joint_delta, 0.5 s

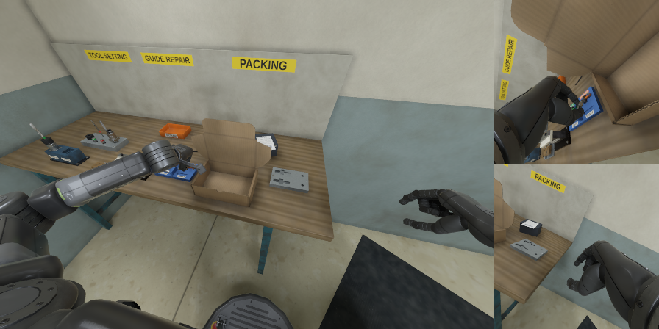R joints -21 59 35 138 67 -54 28, 381 -305 202, 36 34 -87, 91 8 41, 19, tips 15 23 125, 15 70 126, 6 44 74, -10 40 66, -21 39 60. L joints 45 68 -48 121 30 -79 45, 473 371 110, 13 33 -93, -99 -3 -14, 0, tips 15 -38 124, 16 -57 125, 7 -45 63, -11 -43 56, -22 -42 51. Torso joints 315. Base. Head 14 42. Camera 83 20 561, 70 18 -69, 24 -97 -1

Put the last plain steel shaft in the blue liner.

R500500500500500500500501t500500500i500500500m500500500r500500499l500500500 L524427444347451500361500t501490497i502509497r500500500l500500500
